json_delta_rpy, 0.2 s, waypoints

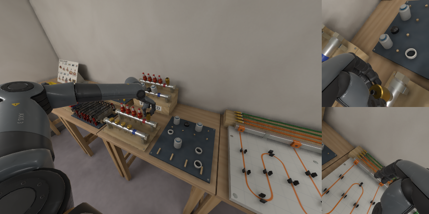R 401 -365 403, -1 0 -100, 100 0 -1, 96, tips 17 -13 122, 29 106 123, 6 107 125, -18 107 121. L 598 309 137, -18 9 -98, -87 45 20, 25, tips 17 -24 123, 25 -65 124, 6 -66 124, -13 -40 62. Base. Head 22 36. Camera 131 33 575, 75 30 -58, 37 -93 0

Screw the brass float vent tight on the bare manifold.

{"right": {"position": {"x": 0.1, "y": -0.1, "z": -0.1}}, "left": {"position": {"x": -0.2, "y": 0.1, "z": -0.7}, "rotation": {"roll": 0.0, "pitch": 0.6, "yaw": -8.1}, "grip": 0.10, "thumb": {"thumb_x": 3.0, "thumb_y": -33.0, "thumb_z": -12.0}, "index": {"index_x": -1.0, "index_y": 17.0, "index_z": -5.5}, "middle": {"middle_x": 0.0, "middle_y": 17.0, "middle_z": -7.5}, "ring": {"ring_x": 0.0, "ring_y": 0.0, "ring_z": -3.0}}}
